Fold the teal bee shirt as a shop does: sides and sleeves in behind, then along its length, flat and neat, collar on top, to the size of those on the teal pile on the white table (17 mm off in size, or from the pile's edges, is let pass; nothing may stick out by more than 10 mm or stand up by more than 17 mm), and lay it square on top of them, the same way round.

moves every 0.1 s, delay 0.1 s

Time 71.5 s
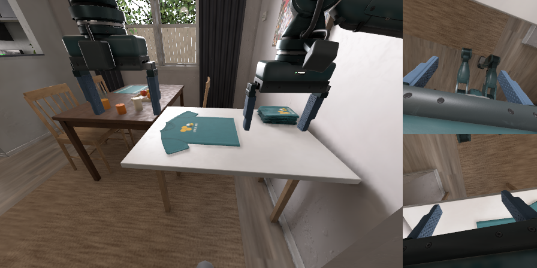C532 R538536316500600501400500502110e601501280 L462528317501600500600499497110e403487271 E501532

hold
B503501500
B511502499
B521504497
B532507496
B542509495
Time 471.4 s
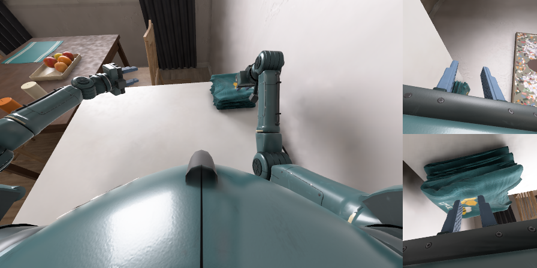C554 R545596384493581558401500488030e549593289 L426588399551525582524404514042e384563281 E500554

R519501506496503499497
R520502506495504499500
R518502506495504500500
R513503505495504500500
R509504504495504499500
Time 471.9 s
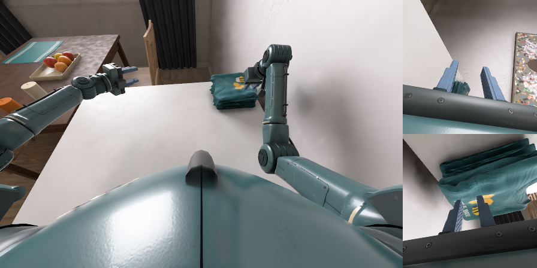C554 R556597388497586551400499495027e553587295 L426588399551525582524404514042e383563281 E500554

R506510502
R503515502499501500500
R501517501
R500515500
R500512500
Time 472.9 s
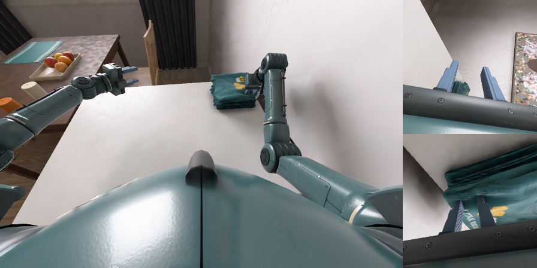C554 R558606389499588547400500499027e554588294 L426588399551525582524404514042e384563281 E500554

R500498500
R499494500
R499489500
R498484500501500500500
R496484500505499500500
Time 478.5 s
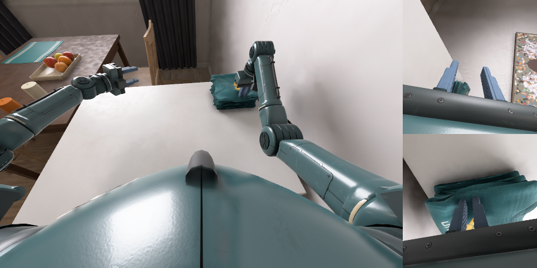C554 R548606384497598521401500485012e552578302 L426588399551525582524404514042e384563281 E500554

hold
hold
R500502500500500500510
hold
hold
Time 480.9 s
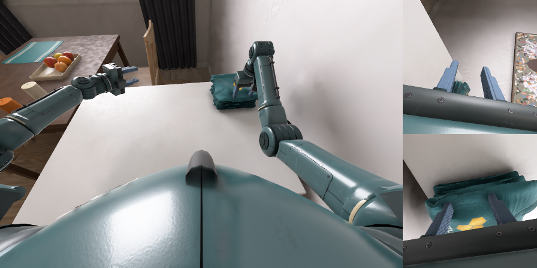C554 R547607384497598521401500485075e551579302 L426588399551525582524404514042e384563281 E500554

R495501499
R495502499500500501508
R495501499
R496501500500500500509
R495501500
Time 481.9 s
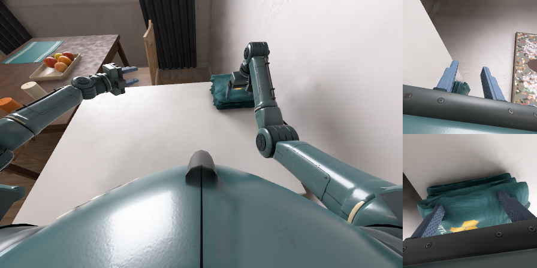C554 R543607384497598521401500485101e549579301 L426588399551525582524404514042e383563281 E500554

R499496500
R499491500
R499486500
R500483500501500500494
R501486501506500501500
R502490501511500502500
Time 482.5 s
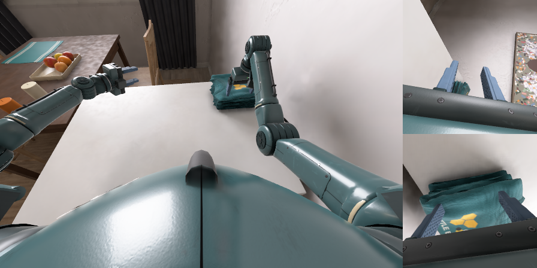C554 R543600383497597522401500485095e549578302 L426588399551525582524404514042e384563281 E500554

R503493501514501502494
R505493503515501502500
R507495504515501502494e499519484
R508496504515501502500
R508497503514501502494
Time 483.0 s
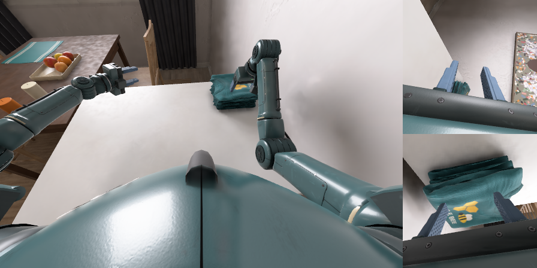C554 R546597385494588548401500487083e550589293 L426588399551525582524404514042e383563281 E500554

R509498504513501502500
R508499504510501501494
R505500502507500501500
R502500501503500501494
R501500500501500500500
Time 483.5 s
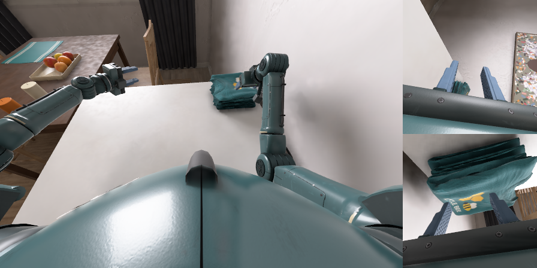C554 R549596386492577563401500488071e551594288 L426588399551525582524404514042e383563281 E500554

R500500500500500500496
R500500500500500500500
hold
R501500500 B500500501
R504501499500501500500 B500499504
R508501498500502500500 B500499507
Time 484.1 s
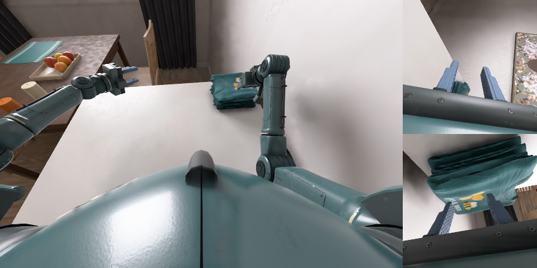C554 R550596386492577564401500488061e551594288 L426588399551525582524404514042e383563281 E500554

R511500496500502500500 B500499510
R512500495500502500500 B499499512
R515500495500503500500 B499499514
R517500494500504500500 B500499516
R519500493500504500500 B500498519
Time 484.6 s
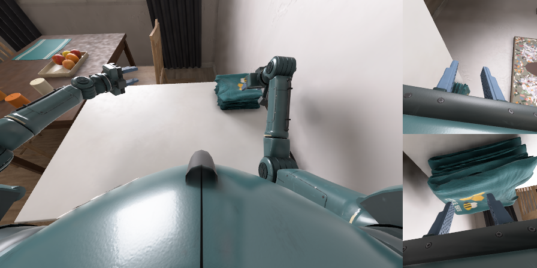C554 R556596384495577564400500492061e554596286 L426588399551525582524404514042e383563281 E500554

R520500493500504500500 B499498520
R522500491500504500500 B499498522
R522500490500504500500 B499498522
R522500490500504500500 B500498523
R522500490500505500500 B500498523
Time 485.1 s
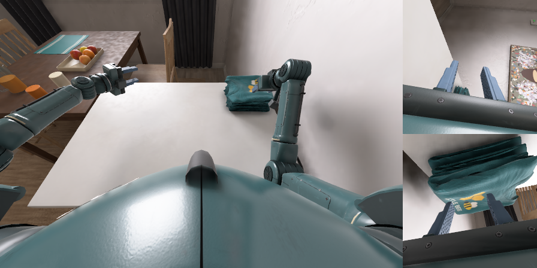C554 R568596379500576565400500501061e558598283 L426588399551525582524404514042e383563280 E500554

R522500490500505500500 B499498523
R520500490499504500500 B499498522
R519500489500504500500 B500498520
R519500490500504500500 B500498519
R517500491500504500500 B499499518
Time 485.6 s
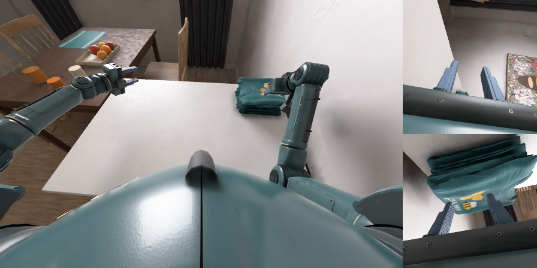C554 R580596373506576564400499509061e562600280 L426588399551525582524404514042e383563280 E500554

R515500491500503499500 B499499517
R512500492500502499500 B500499514
R511500494500502500500 B500499511
R509500495500502500500 B500499509
R505500496 B500499507
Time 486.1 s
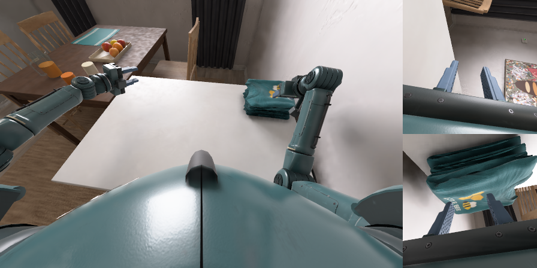C554 R586596369509576564401500514061e564601278 L425588399551525582524404514042e383563280 E500554

R502500498500501500500
hold
R500500500
hold
hold
R501499505499500500496
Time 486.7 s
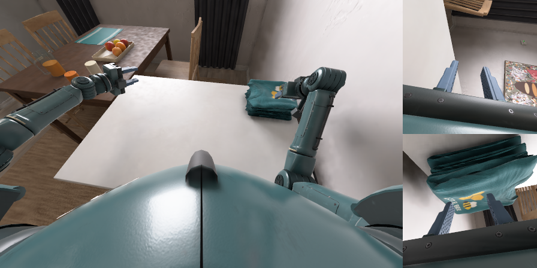C554 R588596368510576564401500516061e565601277 L426588399551525582524404514042e383563281 E500554

R501498510498500500500
R502497517497500500494
R503496522495500501500
R503496526495500501494
R503497528495501501500
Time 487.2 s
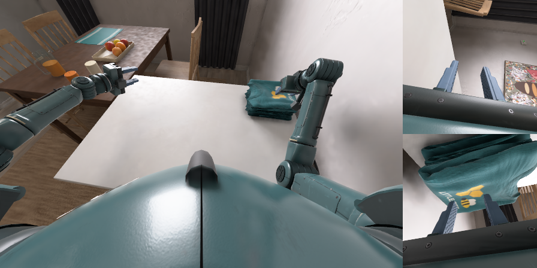C554 R589594377509580559401500515047e567594287 L426588399551525582524404514042e383563281 E500554

R503498528494501501494
R503498528494500501500
R503499528495500500494
R503501528496500500500
R503502527497500500494
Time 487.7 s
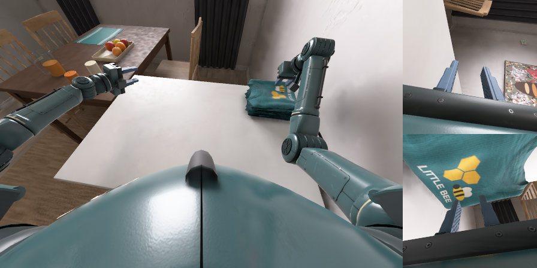C554 R590594392508586550401500516033e569579301 L426588399551525582524404514042e383563281 E500554

R503502524498500501500
R502502518498500501494
R501502513
R500501507499500500494
hold
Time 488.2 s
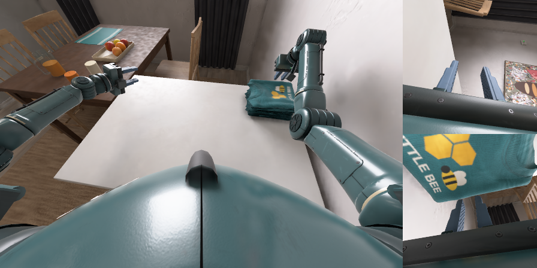C554 R591595403507588546401500516016e570567307 L425588399551525582524404514042e383563281 E500554

hold
hold
R501509506
R502518512
R502524509
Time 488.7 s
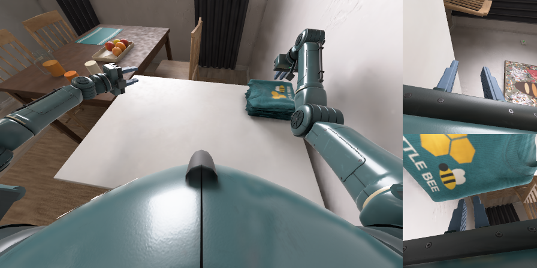C554 R591597405507589546401500516014e570564308 L426588399551525582524404514042e383563281 E500554

R501525503
R500517500
R500506499
hold
hold
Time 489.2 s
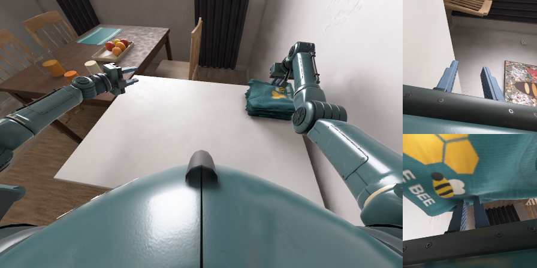C554 R592605406507588546401500516014e571565308 L426588399551525582524404514042e384563281 E500554

R500501500500500500508
hold
hold
hold
R501501500500500500507
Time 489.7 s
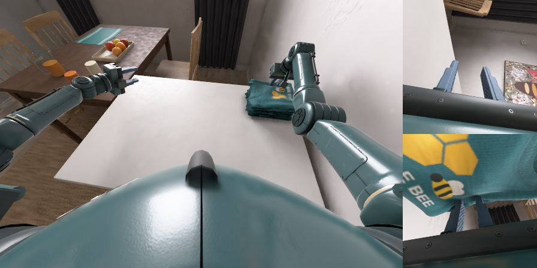C554 R591605406507588546401500516022e571565308 L426588399551525582524404514042e384563281 E500554

hold
R501501500500500500508
hold
R500501501500500500507
hold
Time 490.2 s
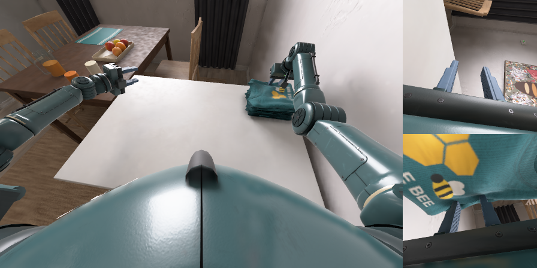C554 R592605406507588546401500516037e571565308 L426588399551525582524404514042e384563281 E500554

R500501500500500500507
hold
R500501500500500500508
hold
R500501500500500500507
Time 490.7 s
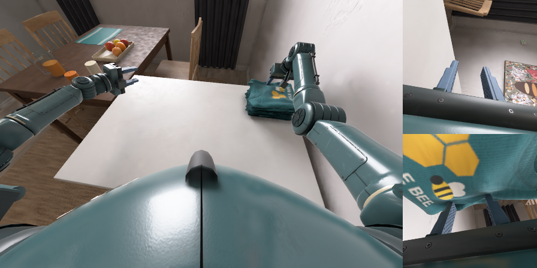C554 R591605406507588547401500516058e571565308 L426588399551525582524404514042e384563281 E500554

hold
R500501501500500500508
hold
hold
hold
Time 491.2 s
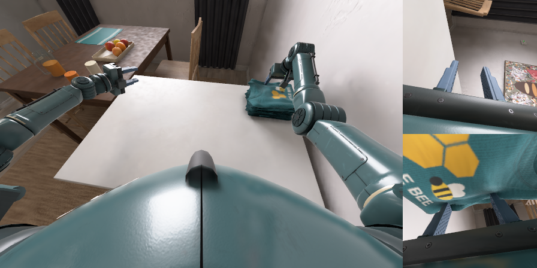C554 R591605406507588547401500516072e571565308 L426588399551525582524404514042e384563281 E500554

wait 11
R500499500
R500489500
R498479500
R488474501
R478477501
R483486500
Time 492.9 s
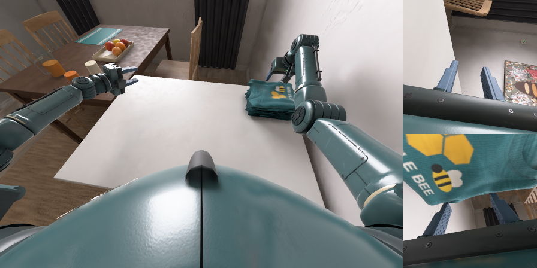C554 R588597406507588547401500516073e568564309 L426588399551525582524404514042e383563281 E500554

hold
R500500500
hold
hold
hold
R493500503500500500494
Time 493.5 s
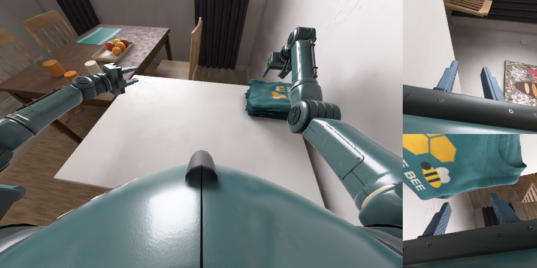C554 R585595406507588546401500516073e567564309 L426588399551525582524404514042e383563281 E500554

R485501505
R476502507
R472505508500500500494
R477513507
R486522505500500500494
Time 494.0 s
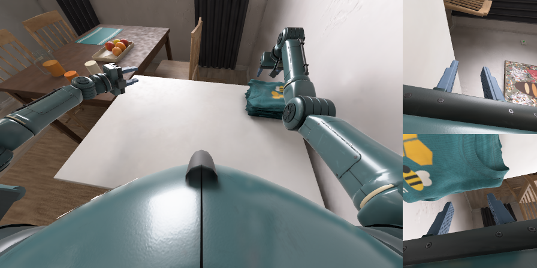C554 R574596410507588546401500516061e562561310 L426588399551525582524404514042e383563281 E500554

R494524502
R497520500500500500494
R499511500
R500503500500500500494
hold
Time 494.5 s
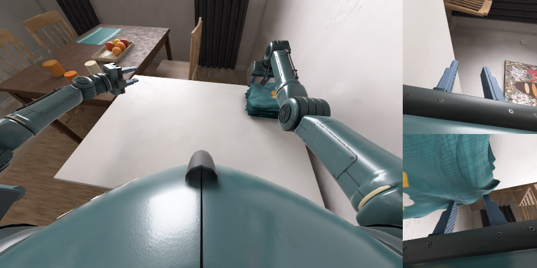C554 R572605410508588546401500516045e561562310 L426588399551525582524404514042e383563281 E500554

R501501500500500500494
hold
R500501500500500500494
hold
R500501500500500500494
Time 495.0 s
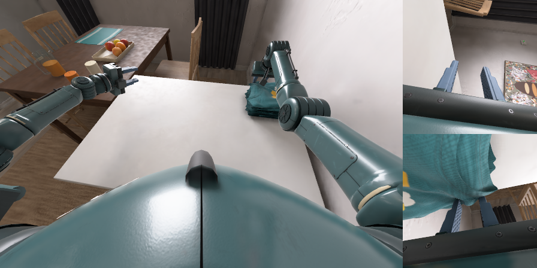C554 R572605410508588547401500516031e561563310 L426588399551525582524404514042e383563281 E500554

hold
R500501500500500500494
hold
R500501500500500500496
hold
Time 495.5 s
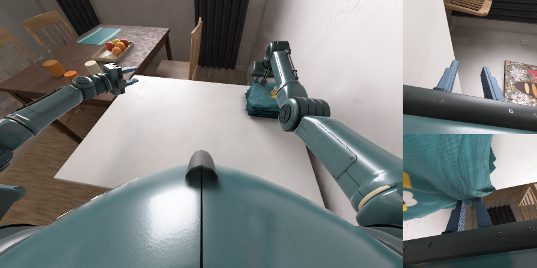C554 R572605410508588547401500516016e561563310 L426588399551525582524404514042e383563281 E500554

hold
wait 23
R500500500500500500530
hold
R500501500
hold
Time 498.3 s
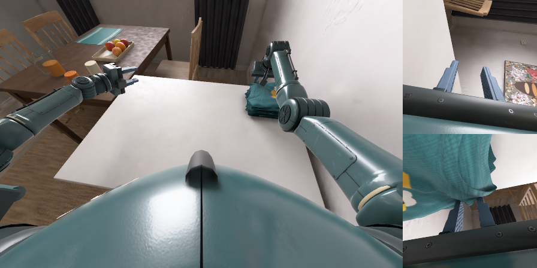C554 R572605410508588547401500516035e561563310 L426588399551525582524404514042e383563281 E500554

hold
hold
R500500500500500500504
hold
R500500500500500500508
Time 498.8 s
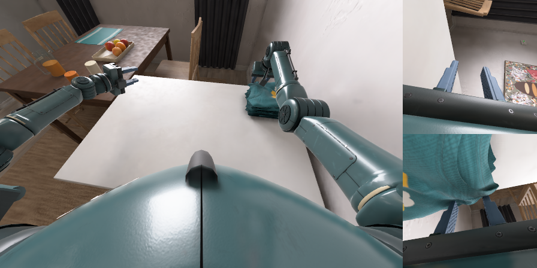C554 R572606410508588547401500516050e561563310 L426588399551525582524404514042e383563281 E500554

hold
R500500500500500500504
hold
hold
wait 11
R500495500
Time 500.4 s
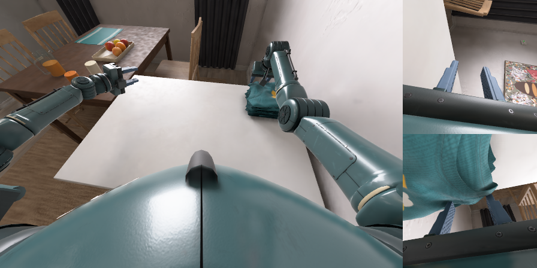C554 R572605410508588547401500516058e561563310 L426588399551525582524404514042e383563281 E500554

R500489500
R500481501
R500477500
R502475500
R504476499
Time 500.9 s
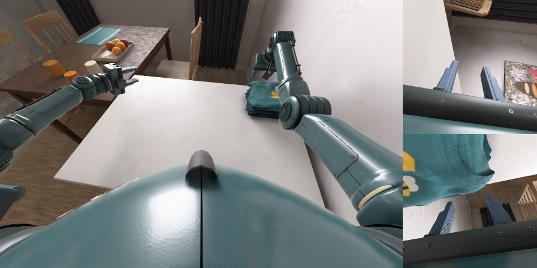C554 R572597410508588547401500516058e561561310 L426588399551525582524404514042e383563281 E500554

R510476498
R516478496
R521481494
R523486493
R520490495
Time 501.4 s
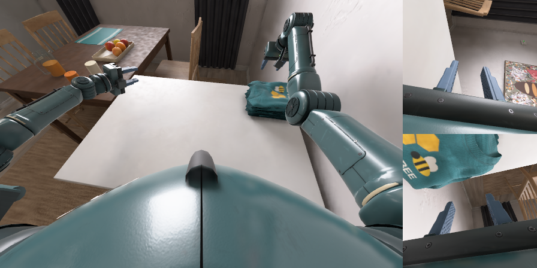C554 R581584408508588547401500516058e566559311 L426588399551525582524404514042e383563281 E500554

R515493496
R508496498
hold
hold
R500501500500503501500
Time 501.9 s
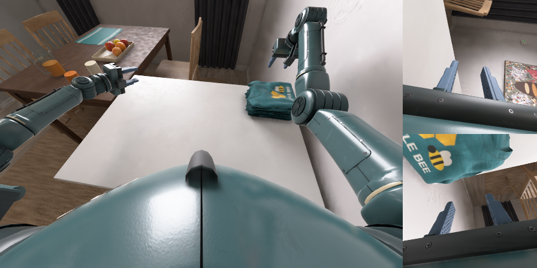C554 R585583407507588547401500516058e568558311 L426588399551525582524404514042e383563281 E500554

R501501500500506503503
R501500501501509505500
R501500501502512507500
R501500501502515508500
R502501501502516509500
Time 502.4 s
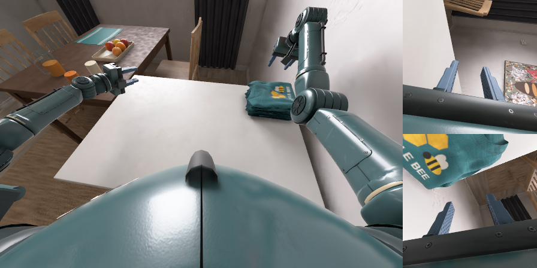C554 R586583407507588547407489534061e567558311 L426588399551525582524404514042e383563281 E500554

R502500502503516509500
R501500502503516508504
R501501501502516508500
R502501501502516508504
R502501501503516509500
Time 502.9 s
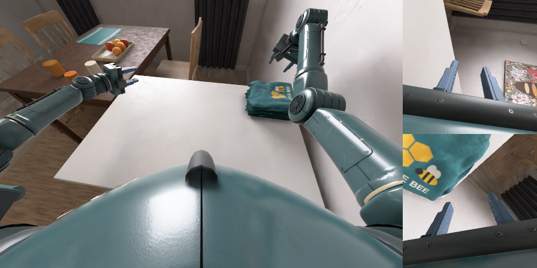C554 R587583408507587548422475557066e566558311 L426588399551525582524404514042e384563281 E500554

R502501501503515509500
R502501502502515508500
R501501502502516508503
R501501501502516509500
R502501501502516509500
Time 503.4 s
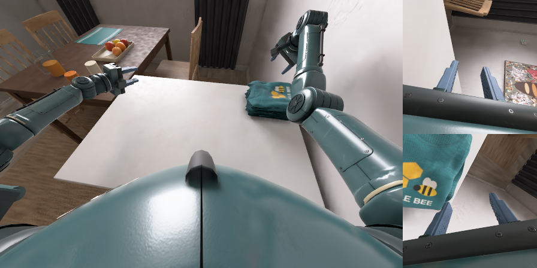C554 R588584408508586550451459577069e565558311 L426588399551525582524404514042e384563281 E500554

R502500502503516509500
R501500502503516509503
R501501501502515509500
R502501501502515509500
R502501502503515509500
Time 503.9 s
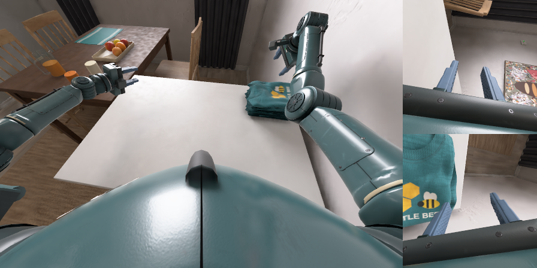C554 R589584409508585552484450585072e564558311 L426588399551525582524404514042e383563281 E500554

R501501502503515509503
R501502501502515509500
R502502501502516509500
R502501502503516509500
R501501502503515509500
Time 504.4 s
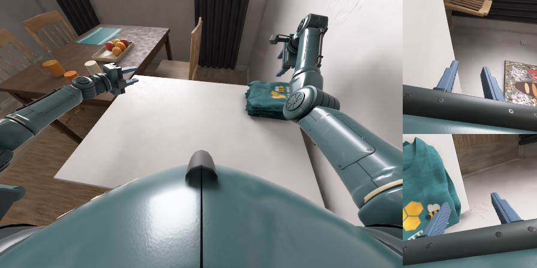C554 R589585410508584553515446583075e563558311 L426588399551525582524404514042e383563281 E500554

R501502502502515510500
R501502502502515510504
R502501501503515509500
R501502501503515509500
R502502502502516509500
